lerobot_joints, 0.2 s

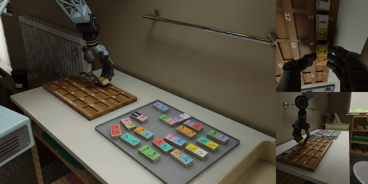R joints -28 54 -14 85 4 37 32, 826 214 827, 14 -11 -98, 95 -26 17, 31, tips 0 -28 175, 30 26 178, 0 26 177, -30 27 178. Torso joints 504. Camera -145 -607 1365, 76 47 -44, 53 -85 1
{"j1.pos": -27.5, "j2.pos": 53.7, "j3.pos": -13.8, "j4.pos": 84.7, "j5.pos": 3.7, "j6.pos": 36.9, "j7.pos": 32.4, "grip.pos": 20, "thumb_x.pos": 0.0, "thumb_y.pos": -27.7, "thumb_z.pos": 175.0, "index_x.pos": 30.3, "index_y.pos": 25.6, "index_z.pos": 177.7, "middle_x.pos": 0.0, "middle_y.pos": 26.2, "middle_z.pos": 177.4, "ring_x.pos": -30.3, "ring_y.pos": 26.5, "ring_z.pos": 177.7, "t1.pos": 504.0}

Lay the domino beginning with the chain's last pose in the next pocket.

{"j1.pos": -27.5, "j2.pos": 54.1, "j3.pos": -13.7, "j4.pos": 84.6, "j5.pos": 3.7, "j6.pos": 36.6, "j7.pos": 32.4, "grip.pos": 10, "thumb_x.pos": 0.0, "thumb_y.pos": -10.6, "thumb_z.pos": 169.3, "index_x.pos": 30.3, "index_y.pos": 15.8, "index_z.pos": 174.8, "middle_x.pos": 0.0, "middle_y.pos": 18.8, "middle_z.pos": 174.9, "ring_x.pos": -30.3, "ring_y.pos": 17.5, "ring_z.pos": 174.7, "t1.pos": 504.0}
